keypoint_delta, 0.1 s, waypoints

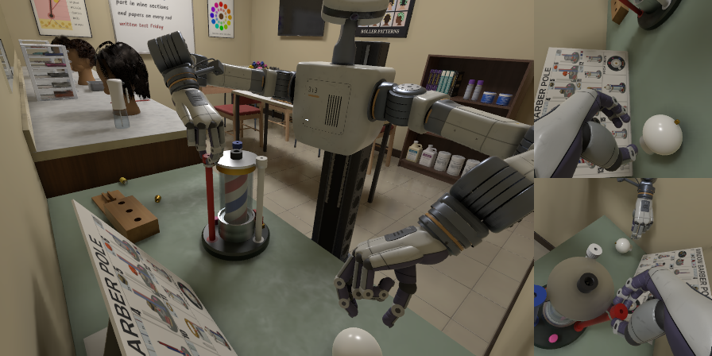R -117 222 558, -1 100 1, 68 2 -73, 17, tips 14 30 124, 24 61 125, 6 62 125, -10 40 63, -21 39 57. L 165 336 272, -14 92 -36, 93 -1 -37, 33, tips 15 -23 124, 23 -71 125, 6 -71 125, -10 -40 66, -21 -39 59. Base. Camera 470, 2 44 90, 100 -5 0

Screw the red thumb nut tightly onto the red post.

R499499501528501494478500502t503515496i498492497m500492497r500500496l500501497 L501500500504500498495500501t500500500m500500500r500500500l500500499 B500500500
